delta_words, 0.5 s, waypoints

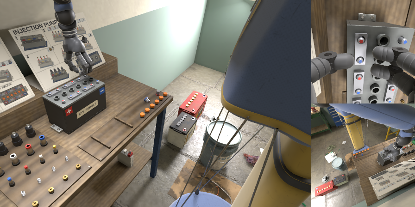R -314 551 920, 15 98 -9, 84 -17 -51, 25, tips 0 -25 158, 15 23 160, -15 23 160. Base. Camera 1565, 5 61 79, 100 -9 0

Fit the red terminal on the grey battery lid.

R right 1 up 21 away 1 tipaway 0 close 1t500500500i500500500m500500500 B500500500
